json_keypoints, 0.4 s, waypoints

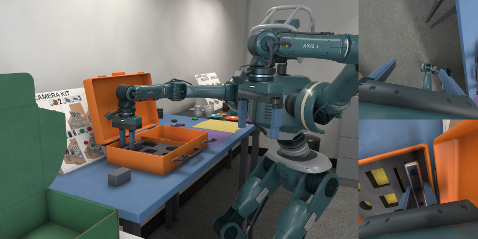R 624 -194 53, 0 -1 -100, 56 -83 1, 29. L 461 352 229, 0 0 -100, 0 -100 0, 110. Base. Camera 1002 941 417, -46 -86 -21, -88 47 1
{"right": {"points": [623.9, -193.2, 172.9, 610.1, -174.2, 52.7, 637.5, -214.4, 53.1]}, "left": {"points": [461.1, 351.5, 348.7, 461.1, 286.7, 228.7, 461.3, 416.7, 228.8]}, "base": [0.0, 0.0, 0.000]}

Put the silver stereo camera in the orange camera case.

{"right": {"points": [623.2, -193.1, 172.8, 604.9, -167.7, 52.6, 641.1, -220.6, 53.0]}, "left": {"points": [461.2, 351.6, 348.7, 461.3, 286.7, 228.6, 461.4, 416.7, 228.7]}, "base": [-0.1, 0.2, 0.000]}
